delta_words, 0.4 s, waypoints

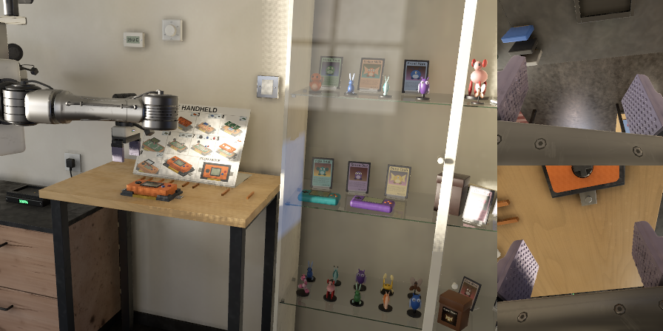R -401 403 1674, 0 100 0, -30 0 -95, 94. L -948 264 2092, 0 100 0, 81 0 -58, 94. Base. Camera 527, 1 25 97, 100 -3 0

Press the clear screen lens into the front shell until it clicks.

done
